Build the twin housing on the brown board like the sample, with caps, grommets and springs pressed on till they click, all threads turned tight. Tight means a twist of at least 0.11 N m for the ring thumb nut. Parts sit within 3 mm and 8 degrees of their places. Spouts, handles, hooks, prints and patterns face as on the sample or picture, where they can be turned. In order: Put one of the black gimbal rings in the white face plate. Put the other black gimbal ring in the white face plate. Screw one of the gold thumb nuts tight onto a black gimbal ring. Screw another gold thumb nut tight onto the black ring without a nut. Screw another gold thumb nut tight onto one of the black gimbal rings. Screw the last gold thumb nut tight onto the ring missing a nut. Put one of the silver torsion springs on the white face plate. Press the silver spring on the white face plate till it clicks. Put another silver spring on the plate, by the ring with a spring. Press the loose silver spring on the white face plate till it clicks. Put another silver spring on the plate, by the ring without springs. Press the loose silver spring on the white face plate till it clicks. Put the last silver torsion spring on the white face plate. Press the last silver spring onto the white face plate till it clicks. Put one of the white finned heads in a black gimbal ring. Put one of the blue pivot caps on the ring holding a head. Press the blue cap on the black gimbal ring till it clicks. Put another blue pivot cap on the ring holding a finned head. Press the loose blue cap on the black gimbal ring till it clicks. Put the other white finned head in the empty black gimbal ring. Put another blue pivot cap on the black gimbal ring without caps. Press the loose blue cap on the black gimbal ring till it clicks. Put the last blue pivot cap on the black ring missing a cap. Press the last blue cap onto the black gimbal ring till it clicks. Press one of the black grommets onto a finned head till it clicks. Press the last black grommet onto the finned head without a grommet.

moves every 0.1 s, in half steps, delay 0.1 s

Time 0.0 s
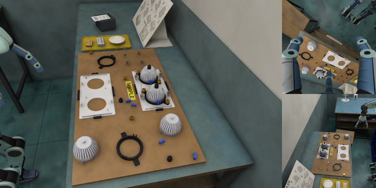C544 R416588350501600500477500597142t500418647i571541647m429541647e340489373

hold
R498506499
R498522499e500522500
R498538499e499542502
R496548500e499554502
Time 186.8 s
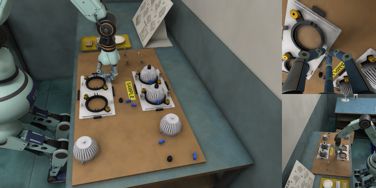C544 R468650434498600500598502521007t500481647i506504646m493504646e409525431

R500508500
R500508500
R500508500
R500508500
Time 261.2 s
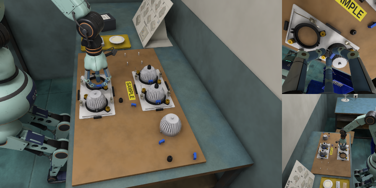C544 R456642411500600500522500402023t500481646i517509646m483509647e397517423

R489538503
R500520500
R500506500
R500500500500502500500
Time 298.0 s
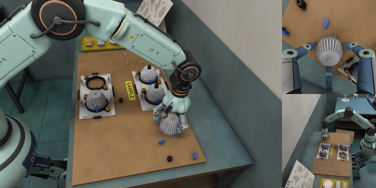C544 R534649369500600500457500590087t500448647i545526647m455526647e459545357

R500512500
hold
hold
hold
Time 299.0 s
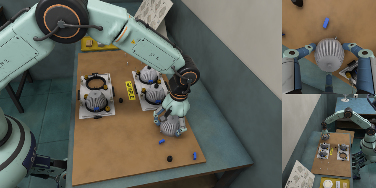C544 R534652369500600500457500590078t500454647i541524647m459524647e460546358

Rt500505499i492496499m508496499
Rt500511498i485491497m515491497
Rt500515497i480488495m520488495
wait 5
R500498500
R500494500
R500486500
R500472500
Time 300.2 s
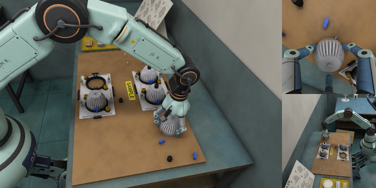C544 R534651369500600500457500590075t500456646i540523646m461522646e459546357

R492454505500496500500
R479434515500490500500
R455434533500482500500
R426456553500470500500
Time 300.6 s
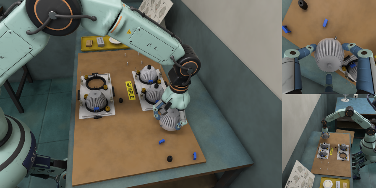C544 R532642371500600500454500589075t500456646i540523646m461522646e455541358

R408474567500462500500
R405484572501460503500
R404488574501460503500
R403490571499460502500
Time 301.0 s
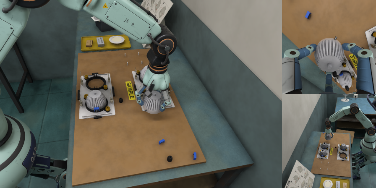C544 R511635387500600500430500571075t500456646i540523646m461522646e439526363

R404490570500460500500
R403490571502460501500
R403490571501460503500
R405490572501460503500
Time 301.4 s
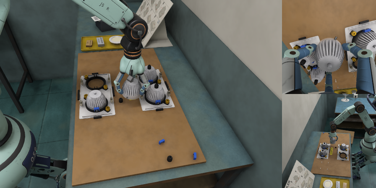C544 R493633400501600500413501550075t500456646i540523646m461522646e430521365

R405490572501460503500
R405488572502460501500
R405492572502460501500
R405496572501460503500
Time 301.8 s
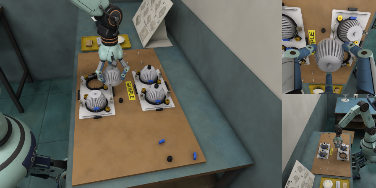C544 R471631416501600500402501521074t500456646i540523646m461522646e421517367

R418518562501466503500
R446548541502476501500
R468562525502486501500
R487550509
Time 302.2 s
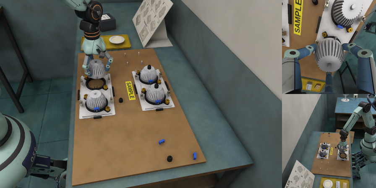C544 R454635429501600500400501496074t500456646i540523646m461522646e418517373

R497532501
hold
Ri481490496m519491496
hold
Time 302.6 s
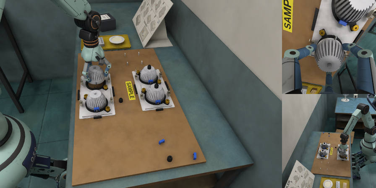C544 R452643430500600500400500494074t500456646i540523646m461522646e420520377

hold
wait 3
R495510504
R491520506500502500500
R494524506
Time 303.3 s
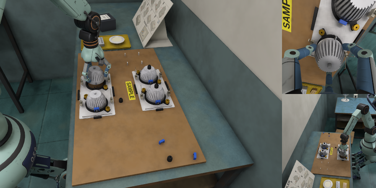C544 R451645431500600500400500494075t500456646i540523646m461523646e421520378

R498522503
R498516499
R498510499
R500508500
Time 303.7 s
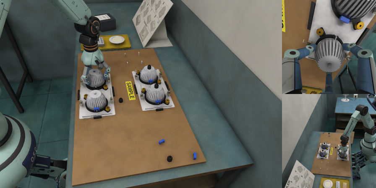C544 R451649431500600500400500495075t500456646i540523646m461523646e422522380

R500508500
R501506498
R501506498
hold
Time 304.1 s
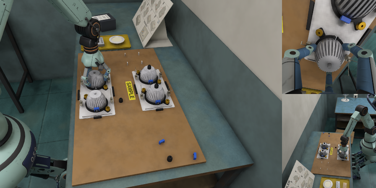C544 R451650431500600500400500495075t500456646i540523646m461523646e422522381

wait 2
Rt500507499i490495499m510495499
Rt500501500i500500501m500500501
Rt500498500i502501500m498501500
Rt500497500
R500502500t500498500
hold
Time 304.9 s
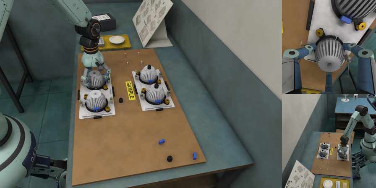C544 R451651431500600500400500495079t500453646i542524647m459524647e423523381

hold
hold
R500496500
R500490500
R500484500
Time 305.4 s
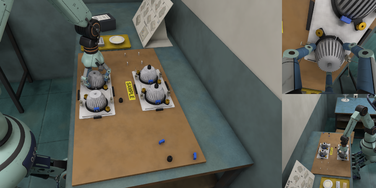C544 R451650431500600500400500495080t500453647i542524646m459524647e423523381

R500484500i499500500
R500488500
hold
hold
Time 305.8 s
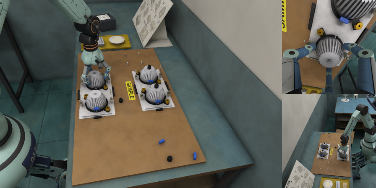C544 R451647431500600500400500495080t500453647i542524646m459524647e421521379

hold
R500484500t500512500i490494500m510494500
R501464498
R514444485498506499500t500512500i490494500m510494500
R529438469498514499500t500512500i490494500m511494500
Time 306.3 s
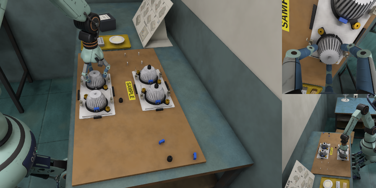C544 R451642431500600500400500495061t500463647i534520647m466520647e419518375

R555458442497522498500t500512500i490494500m511494500
R575486422495530497500t500505500i490494500m509495500
R583504413495534497500t500504500i496497500m505497500
R583510410495534497500i499499500m501499500
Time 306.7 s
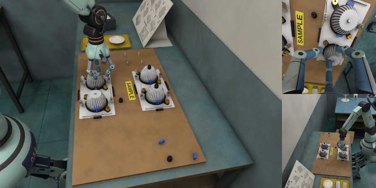C544 R462635419501600498401502511039t500474647i525514647m476514647e419516369

R583512410496534495500t500509498i493496497m508495497
R583512410494534494500t500501500i499500500m501499500
R585512410494536494500i499500500
R585512410494536494500
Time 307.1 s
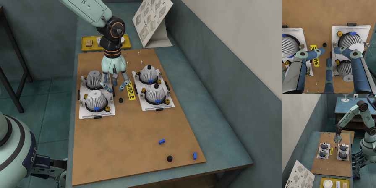C544 R480637399503600495407505536028t500479646i520511645m481511645e425518364

R583512410495534492500
R583512410495534492500
R584512411495534492500
R584512411495534492500
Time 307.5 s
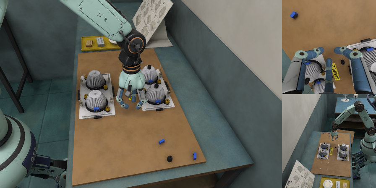C544 R499639379505599491420509559033t500476647i521512646m479512647e433522361

R584512411495534492500
R583514410496534491500
R575524418496530491500
R563532433497526493500
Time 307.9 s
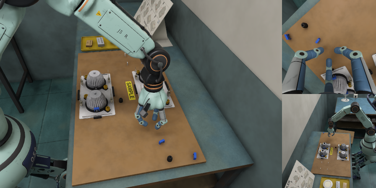C544 R517641360507599488439514578033t500476647i521512646m479512647e444528356

R539536461498516496500
R513536487
R500522500
R499508502
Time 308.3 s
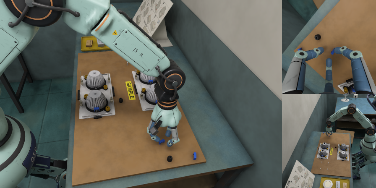C544 R526649350508599485449517585033t500476647i521512646m479512647e451536353

hold
hold
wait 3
R500508500
R499514497
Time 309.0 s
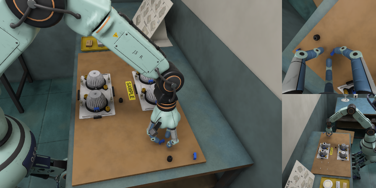C544 R526650350508599485449517584033t500476647i521512646m479512647e452536353

R499518497
R500518500
R500510500
R500502500499500497500
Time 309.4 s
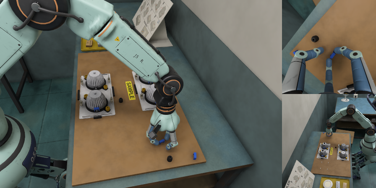C544 R526654350508599485449517584033t500476647i521512646m479512647e453538353

hold
hold
Rt500505500i497498500m504498500
hold
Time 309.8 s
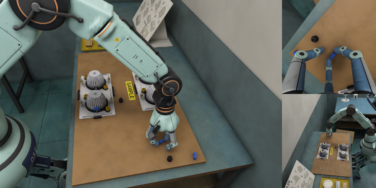C544 R526654350510598485449518584033t500476647i521512646m479512647e453537353

Rt500505500i497498500m505498500
Rt500503500i497498500m504498500
Rt500501500i499500500m501499500
Rt500501499i498499499m502499498
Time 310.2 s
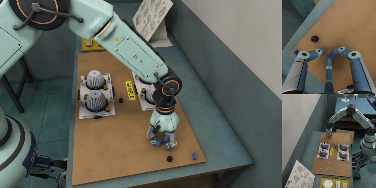C544 R526654350509598485449518584024t500481647i519511646m483510647e453537353

Rt500501499
Rm502499499
hold
hold
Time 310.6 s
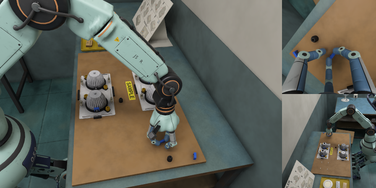C544 R526654350509598485449518584022t500482646i518510646m483509646e453537353

hold
R500498500
R500492500
R500478500
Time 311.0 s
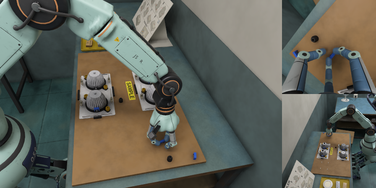C544 R526653350509598485449518584022t500482646i518510646m483509646e453537353

R498464503
R477452521500502500500
R452446546500506500500
R428460566500510500500
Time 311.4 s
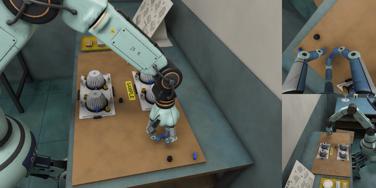C544 R524646352509598485450518585022t500482646i518510646m483509646e449533354

R414478581501512503500
R408486586501514503500
R409488585500514500500
R408488586500512500500
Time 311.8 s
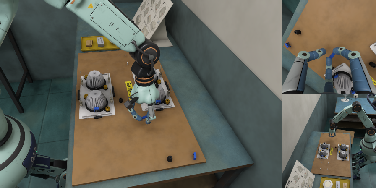C544 R506640368508598484457518589022t500482646i518510646m483509646e436524359

R407488588501512503500
R407490588501514503500
R405490587501514503500
R405488587502512501500
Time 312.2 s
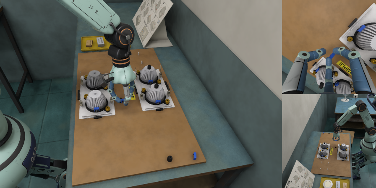C544 R486637387507598483466518592022t500482646i518510646m483509646e426518363

R407490588502512501500
R407492588501514503500
R411500586501514503500
R429530568502510501500
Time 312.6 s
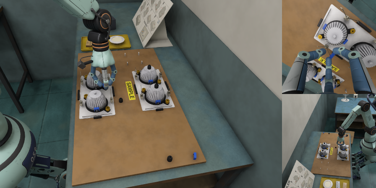C544 R463634408505598483477518596022t500482646i518510646m483509646e418516369

R450558546502506501500
R476560523
R493546507
R499524502
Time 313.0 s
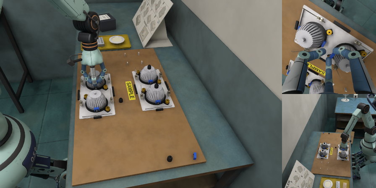C544 R454645417504598483480518596022t500482646i518510646m483509646e421520377

hold
hold
hold
hold
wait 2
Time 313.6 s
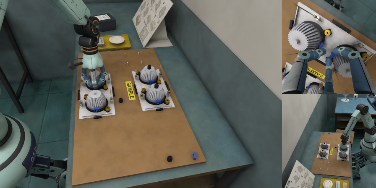C544 R454647417504599483480517597022t500482646i518510646m483509646e421521378

R500502500500498500500
R501502503500494500500
R501504503
R500506500500498500500
R498506499
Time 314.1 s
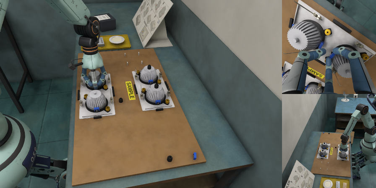C544 R454647417504599483478517596022t500482646i518510646m483509646e421521378

R500506500
R500508500
R500508500
R500508500
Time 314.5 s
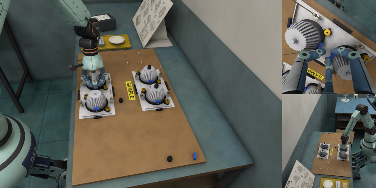C544 R454649417504599483477517596022t500482646i518510646m483509646e422521379

R500508500
hold
hold
Ri499500500
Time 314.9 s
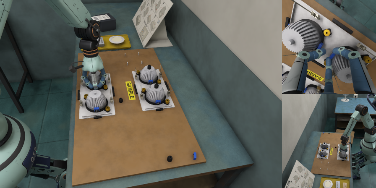C544 R454650417504599483477517596022t500482646i518510646m483508646e423522379

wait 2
Rt500498500i500501500m500501499
Rt500495501i502502500m498503500
Rt500494501i503502501m496504501
Rm496503501
